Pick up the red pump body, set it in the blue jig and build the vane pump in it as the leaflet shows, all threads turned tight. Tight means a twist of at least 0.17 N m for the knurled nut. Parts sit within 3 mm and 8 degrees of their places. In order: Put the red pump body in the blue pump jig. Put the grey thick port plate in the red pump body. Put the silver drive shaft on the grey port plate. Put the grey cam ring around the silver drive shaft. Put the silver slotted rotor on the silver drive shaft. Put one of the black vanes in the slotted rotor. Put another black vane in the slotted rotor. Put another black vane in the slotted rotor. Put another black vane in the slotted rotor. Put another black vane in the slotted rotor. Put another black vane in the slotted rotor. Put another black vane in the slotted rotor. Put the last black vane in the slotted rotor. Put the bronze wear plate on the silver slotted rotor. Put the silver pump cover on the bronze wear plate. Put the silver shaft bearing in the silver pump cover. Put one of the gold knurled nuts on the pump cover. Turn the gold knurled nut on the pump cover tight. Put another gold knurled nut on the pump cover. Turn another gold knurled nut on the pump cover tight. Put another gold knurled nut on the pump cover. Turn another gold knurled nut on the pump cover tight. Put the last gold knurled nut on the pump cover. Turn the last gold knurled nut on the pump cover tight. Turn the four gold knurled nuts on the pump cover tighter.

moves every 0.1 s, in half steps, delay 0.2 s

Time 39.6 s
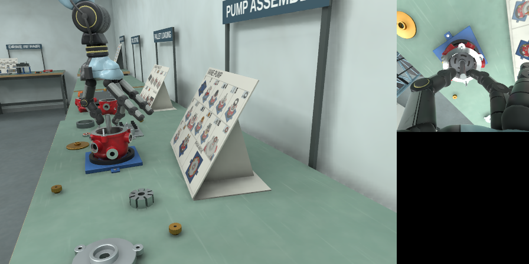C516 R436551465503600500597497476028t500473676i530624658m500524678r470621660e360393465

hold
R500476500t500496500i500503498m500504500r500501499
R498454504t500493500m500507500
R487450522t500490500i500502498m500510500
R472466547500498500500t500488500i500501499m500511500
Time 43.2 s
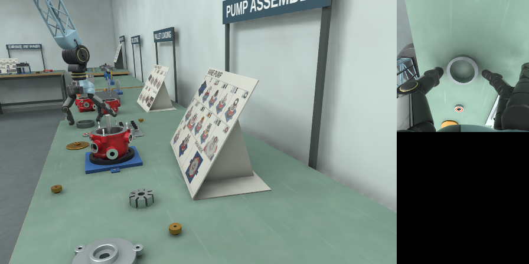C516 R376578569500600500592500540089t500443676i530625657m500555678r470625657e349408517

hold
hold
R500500500500498500500t500504500m500497500
Rt500505500m500495500
Rt500505500
Rt500505500m500495500
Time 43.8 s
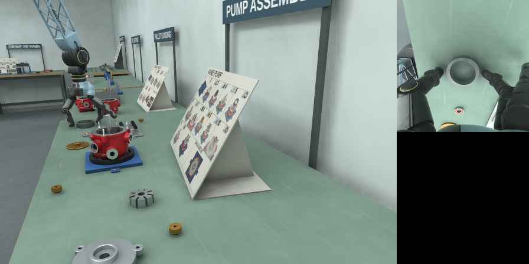C516 R376579569500600500591500541087t500444676i530625657m500554678r470625657e350409518

Rt500505500m500495500
Rt500505500m500495500
Rt500505500m500495500
Rt500500501m500499500
Rt500502500i500499501m500495499r500499501
Rt500506500i500494505m500491499r500495504
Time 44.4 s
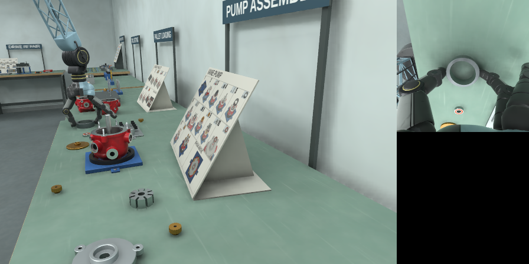C516 R376579569500600500591500541074t500450676i530625657m500547678r470625657e350409518

Rt500509499i500493506m500487498r500493506
R500498500i500492506r500493506
R500492500t500509498i500492506m500487498r500492506
R500482500i500492506r500492506
R500474500t500509499i500492505r500492506
R500472497i500492505r500492505
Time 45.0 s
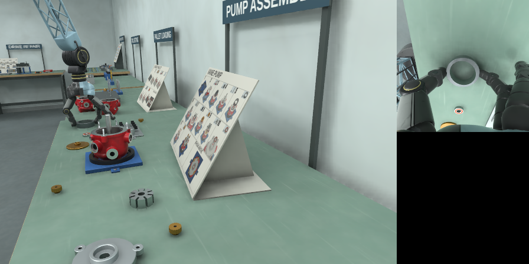C516 R376578569500600500591500541071t500452676i530615665m500546678r470616665e350409518

R500480497t500508499i500492505r500492505
Ri500492505r500493504
Ri500492505r500493504
Ri500492504r500494503
hold
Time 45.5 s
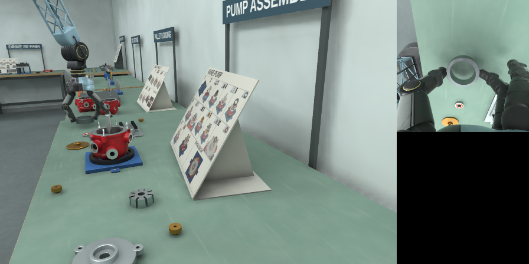C516 R376574569500600500591500541071t500452676i530603672m500546678r470604672e348406515

R503484495500502500500r500496502
R508462488i500497501r500496502
R522438464500504500500
R539424433500510500500
R555422405500516500500
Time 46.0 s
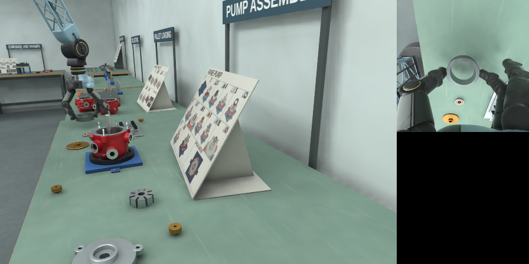C516 R377570568500600500592500540071t500452676i530595676m500546678r470597675e347404513

R564428389500520500500
R567438383499520499500
R569446382499522499500
R570452381499522499500
R571456378499522501500
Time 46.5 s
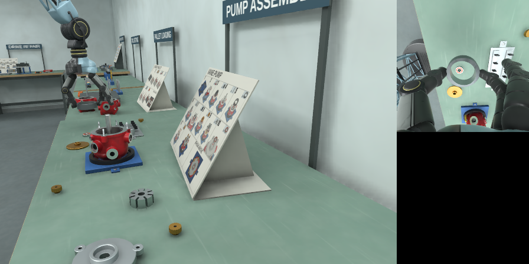C516 R391552543501600501597499526071t500452676i530594676m500546678r470596676e343393491

R573460378499522501500
R573464378499522499500
R572470377499522499500
R572472377499522499500
R574476375499522499500
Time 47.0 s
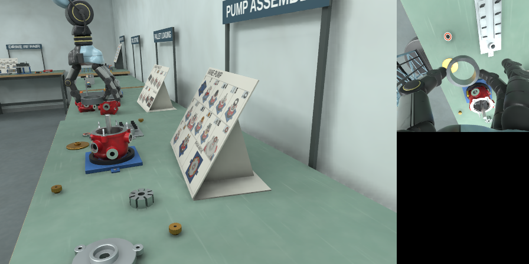C516 R409542512501600501600499506071t500452676i530594676m500546678r470596676e340387474

R575480374499522499500
R575488374499522499500
R575498374499520499500
R566516390499514499500
R547540418497508500500
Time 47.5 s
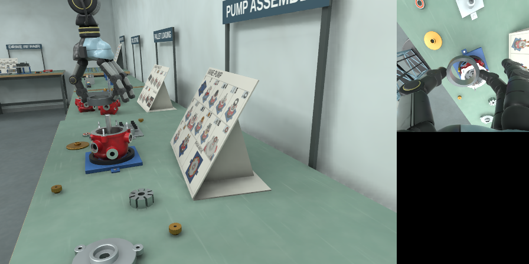C516 R427538480502600501599498487071t500452676i530594676m500546678r470596676e344387465

R528558453
R512566481499502499500
R502556496
R499536501
R499516501
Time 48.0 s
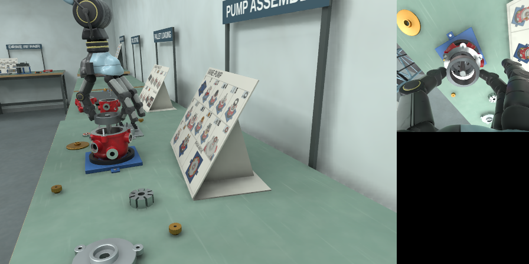C516 R436550465501600501598499481071t500452676i530594676m500546678r470596676e358392464

hold
hold
hold
hold
hold
hold
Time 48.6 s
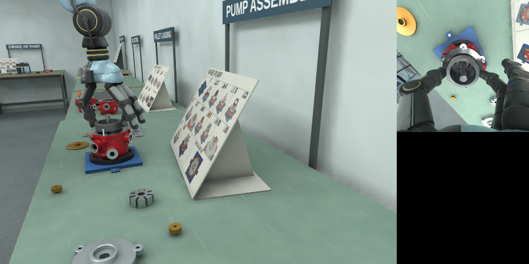C516 R436553465502600501598498481071t500452676i530594676m500546678r470596676e362394465

hold
R499508501
R499516501499500499500
R499514501
R500504500
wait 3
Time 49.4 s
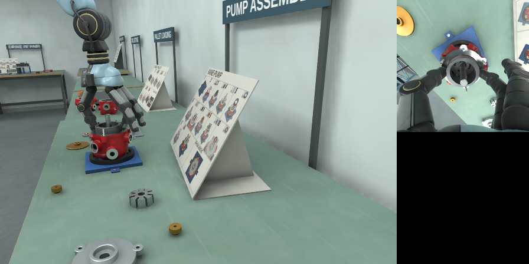C516 R435556465503600500598497481071t500452676i530594676m500546678r470596676e363395465

Rt500507499m500489499r500498500
Rt500506499m500491499r500499500
Rt500505499i500502499m500492499r500501499
Ri500505498m500492499r500505498
Rt500504500i500507497m500493500r500507497
Ri500507496r500507496
Rt500504500i500507496m500494499r500506496
Rt500504499i500507496m500495499r500507496
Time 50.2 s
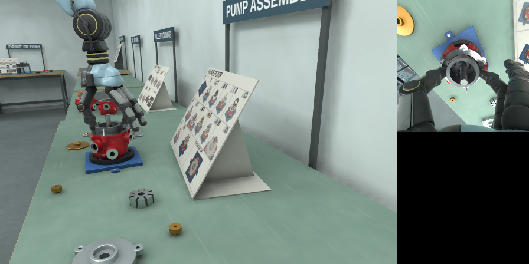C516 R435556465503600500598497481072t500451676i530600674m500547678r470600674e363395465

Rt500503499i500507496m500496499r500508496
Rt500497500i500508496m500504500r500508496
R500502500t500496500i500515489m500506500r500515489
Rt500493500i500515489m500509500r500515489
Rt500494500i500511491
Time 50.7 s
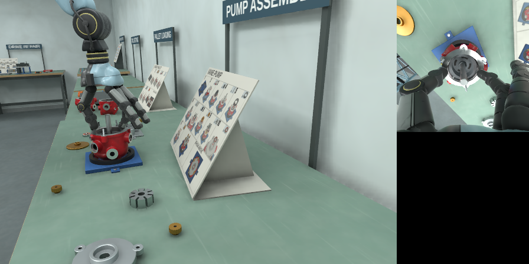C516 R435556465503600500598497481070t500452676i530611668m500545678r470611668e363395465

Ri500506495
hold
R500490497t500505500m500496500
R499474493m500495500
R502468469m500495500
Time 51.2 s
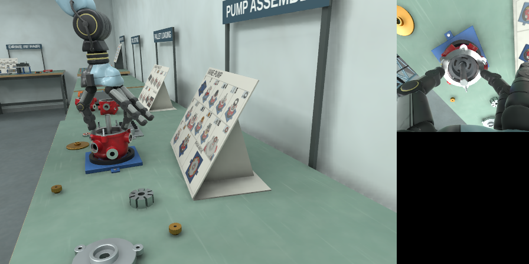C516 R435556465503600500598497481083t500446676i530623659m500552678r470624657e363395465

R504474432501504499500t500505500m500495500
R513490397500508500500t500503500i500501499m500495500r500499500
R522500378501512501500t500501500i500502498m500499500r500500499
R534508373500516503500t500502500m500497500r500501500
R544516372500518503500t500507499i500500499m500491499r500498502
